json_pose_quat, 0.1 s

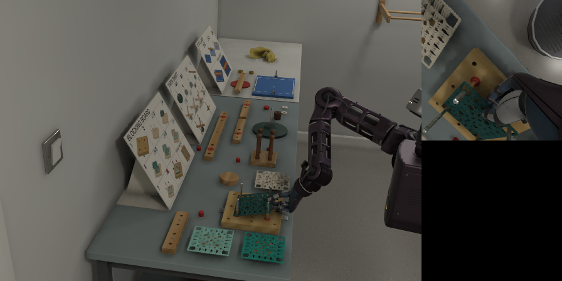R 480 -43 57, 95 17 -26, -24 -14 -96, 1, tips 13 32 105, 19 46 106, 5 45 106, -9 36 47, -18 35 43. Base. Camera 203 1383 991, 29 -85 -44, -94 -34 3
{"arm": {"position": [0.480, -0.043, 0.057], "rotation": [0.448, -0.631, 0.481, -0.413], "gripper": 0.001, "thumb": [0.013, 0.032, 0.105], "index": [0.019, 0.046, 0.106], "middle": [0.005, 0.045, 0.106], "ring": [-0.009, 0.036, 0.047], "little": [-0.018, 0.035, 0.043]}, "base": [0.000, 0.000, 0.000]}

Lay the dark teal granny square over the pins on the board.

{"arm": {"rotation": [0.446, -0.631, 0.486, -0.409], "gripper": 0.000, "thumb": [0.013, 0.042, 0.102], "index": [0.019, 0.041, 0.104], "middle": [0.005, 0.039, 0.103], "little": [-0.018, 0.034, 0.044]}}
